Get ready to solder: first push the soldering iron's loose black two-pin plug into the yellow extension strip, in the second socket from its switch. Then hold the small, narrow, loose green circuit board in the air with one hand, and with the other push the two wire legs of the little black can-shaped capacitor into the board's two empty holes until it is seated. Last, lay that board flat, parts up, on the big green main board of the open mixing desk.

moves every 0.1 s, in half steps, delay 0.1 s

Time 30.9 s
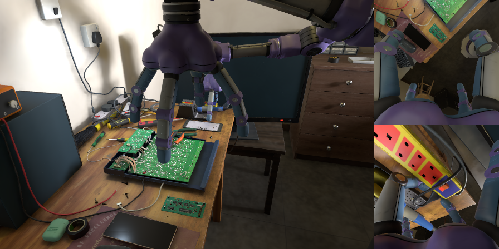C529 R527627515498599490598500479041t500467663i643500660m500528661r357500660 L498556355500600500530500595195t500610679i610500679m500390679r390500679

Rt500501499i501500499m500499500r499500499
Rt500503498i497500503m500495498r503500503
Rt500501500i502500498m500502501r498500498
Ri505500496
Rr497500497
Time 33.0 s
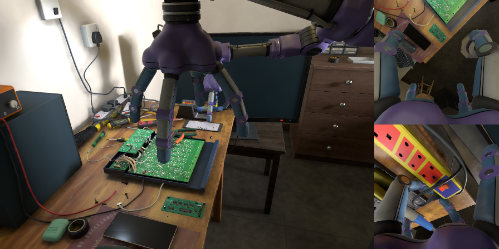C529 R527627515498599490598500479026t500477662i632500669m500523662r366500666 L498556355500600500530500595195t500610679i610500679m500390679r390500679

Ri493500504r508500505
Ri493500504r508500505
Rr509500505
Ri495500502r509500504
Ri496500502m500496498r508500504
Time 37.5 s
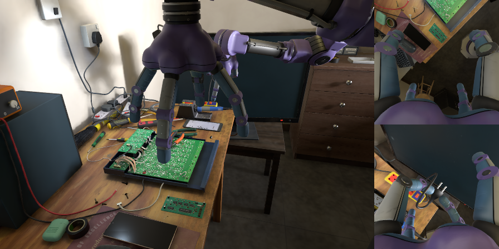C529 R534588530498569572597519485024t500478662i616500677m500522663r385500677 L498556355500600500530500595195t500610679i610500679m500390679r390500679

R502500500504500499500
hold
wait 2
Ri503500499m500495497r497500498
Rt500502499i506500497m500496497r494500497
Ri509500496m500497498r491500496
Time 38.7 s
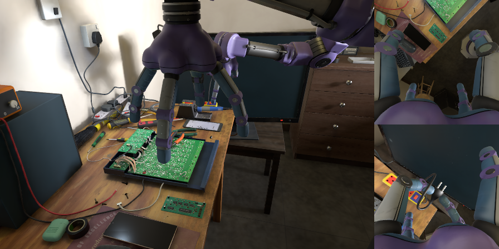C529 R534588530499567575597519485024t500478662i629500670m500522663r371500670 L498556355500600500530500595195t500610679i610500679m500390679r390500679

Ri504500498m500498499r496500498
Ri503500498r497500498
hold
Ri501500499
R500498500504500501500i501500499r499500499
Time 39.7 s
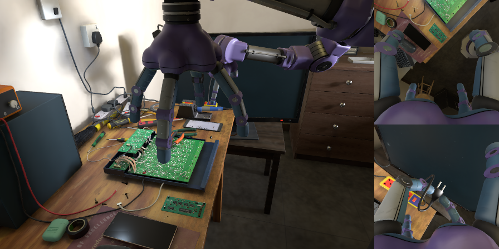C529 R534587530501559580597519485025t500478663i636500665m500522663r364500665 L498556355500600500530500595195t500610679i610500679m500390679r390500679

R500494500520502496500
R500494500520504498500
R500494500522504498500
R500494500522504498500
R500496500520502496500
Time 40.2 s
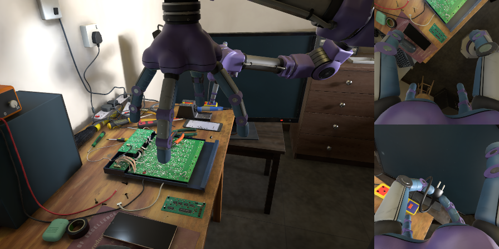C529 R534585531506544590597519485025t500478663i636500665m500522663r364500665 L498556355500600500530500595195t500610679i610500679m500390679r390500679

R500496502516502497500
R502496502514502499500
hold
hold
hold
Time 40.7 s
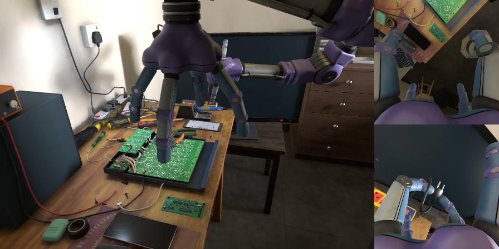C529 R535583531508531595597519485025t500478663i636500665m500522663r364500665 L498556355500600500530500595195t500610679i610500679m500390679r390500679

hold
Ri501500500r499500500
Ri502500499r498500499
hold
Ri501500499r498500499
Ri502500499
Ri502500498r499500499
Rr497500497
Ri502500498
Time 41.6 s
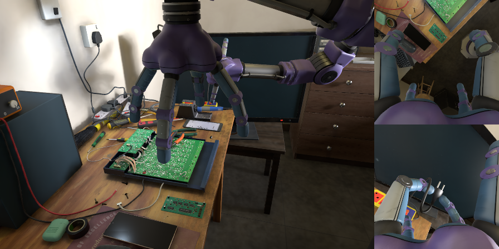C529 R535583531508531595597519485025t500478663i639500664m500522663r362500664 L498556355500600500530500595195t500610679i610500679m500390679r390500679

hold
Rm500497498
R504500499497500507500t500503498i503500497m500494496r497500497
R508502498493498518500t500504498i498500501m500493496r501500501
R512502500489496527500i496500503r504500503
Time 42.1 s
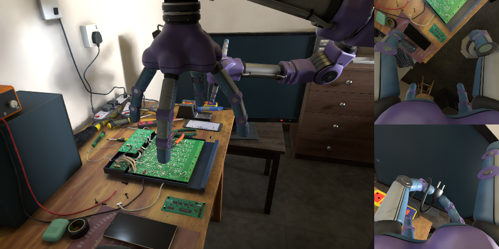C529 R535583531507533594596523485025t500478663i637500665m500522663r364500666 L498556355500600500530500595195t500610679i610500679m500390679r390500679

R516504499488494531500i496500503r504500503
R516504499488494533500i498500501r504500503
R516506499488494533500r503500502
R516504499488496533500
R516504499488496533500i503500498r502500501
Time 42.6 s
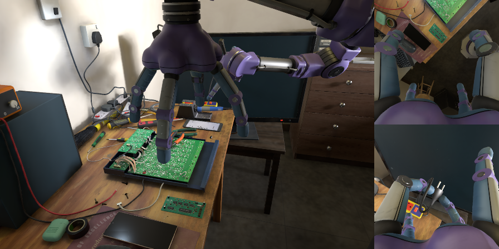C529 R539585530490542590586549487024t500479663i626500673m500522664r369500670 L498556355500600500530500595195t500610679i610500679m500390679r390500679

R516504499488496533500r502500501
R516506501488496533500i504500497r504500502
R516506501488496533500r505500503
R516506499488496533500r505500503
R516504499488496533500r505500503
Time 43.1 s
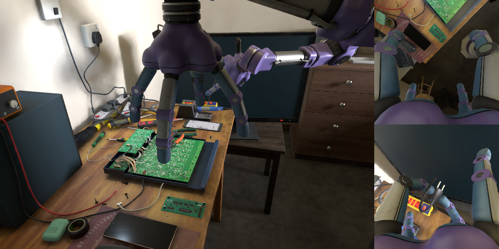C529 R543586530473545585567572483024t500479663i624500674m500522664r374500673 L498556355500600500530500595195t500610679i610500679m500390679r390500679

R516506499488496533500
R516506499488496533500
R518508498489496535500
R518512498489498535500
R520520498488498533500
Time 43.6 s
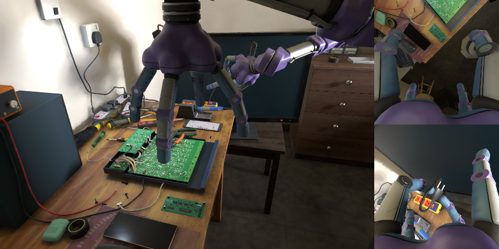C529 R547588529456541579541588477024t500479663i623500675m500522663r378500675 L498556355500600500530500595195t500610679i610500679m500390679r390500679

R522530500488496533500
R525538501490496533500
R525542501490498533500
R526544499489498535500
R529546500489498535500
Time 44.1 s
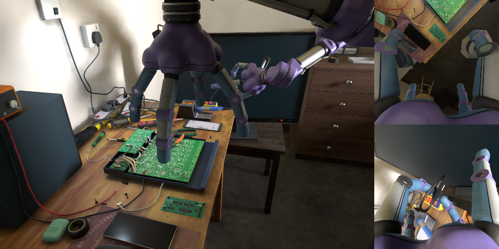C529 R552597528442533575513594469024t500479663i623500675m501522663r378500675 L498556355500600500530500595195t500610679i610500679m500390679r390500679

R533548503491498535500
R533546503491498535500
R533546503490498533500
R529550502491498528500
R523554503495498524500
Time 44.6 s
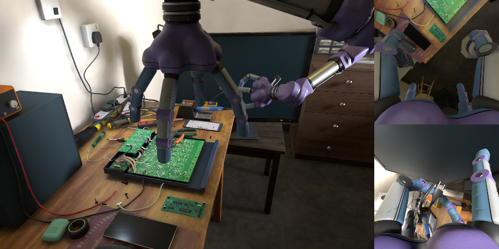C529 R560609529433519572483590460024t500479663i623500675m501522663r378500675 L498556355500600500530500595195t500610679i610500679m500390679r390500679

R513558502499498515500
R502560500499498506500
R496564499
R490566500
R485560499
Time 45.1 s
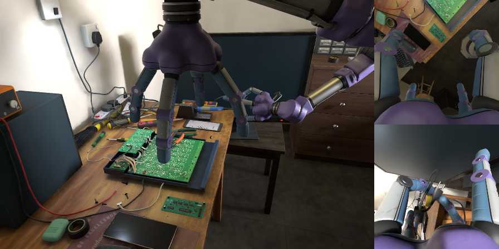C529 R562625529431514571475588459024t500479663i623500675m501522663r378500675 L498556355500600500530500595195t500610679i610500679m500390679r390500679

R485550497
R491530496498500500500
hold
hold
hold
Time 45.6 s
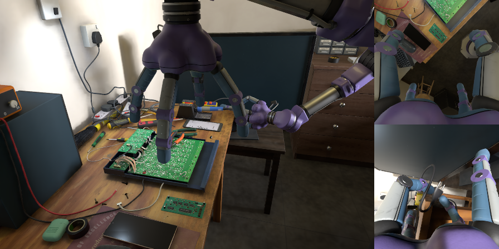C529 R559634528431513571475587459024t500479663i623500675m501522664r378500675 L498556355500600500530500595195t500610679i610500679m500390679r390500679

R494500501500502498500
R490500500500504500500i507500495m499494496r499500499
R488498500i508500495r498500498
R492496502t500503498i509500494
R493494504502500498500i509500494r500500499
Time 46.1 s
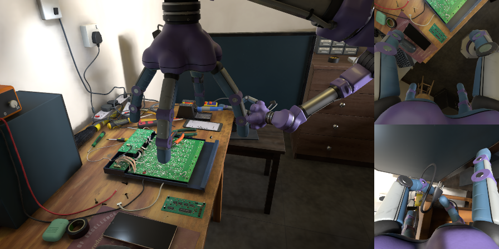C529 R557633529432514572474587459024t500479663i625500674m500522663r378500674 L498556355500600500530500595195t500610679i610500679m500390679r390500679

R493496504502502498500r499500500
R492496502502502498500r499500499
R494498501504502497500i505500496m500495497r498500499
R494498501504502497500
R494498501502502498500i505500496r498500499
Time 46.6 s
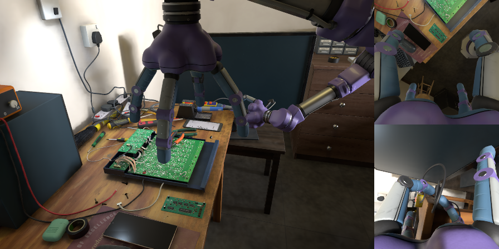C529 R556632529433514573476589461018t500481661i629500671m500518661r376500673 L498556355500600500530500595195t500610679i610500679m500390679r390500679

R494496501503504495500
R494496499
R496498499502502498500
Ri507500495r498500499
Ri508500494r497500498
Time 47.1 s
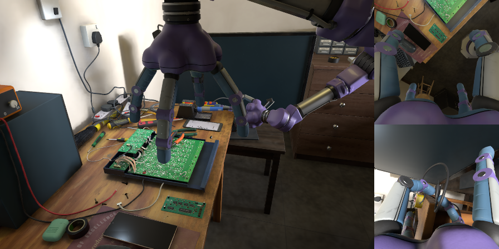C529 R554632530435514575477590464017t500481661i628500672m500518661r375500672 L498556355500600500530500595195t500610679i610500679m500390679r390500679

Ri508500494r496500497
R502498502i507500495r496500498
R511498506i507500495r497500498
R522496508r498500499
R522486508498500498500
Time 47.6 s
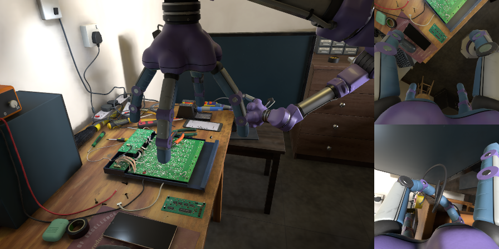C529 R556631530435514575477590464017t500481661i636500666m500518661r370500669 L498556355500600500530500595195t500610679i610500679m500390679r390500679

R516472507495500495500
R507456505490500492500
R504448501488500490500
R502444502487500488500
R502444502487500488500
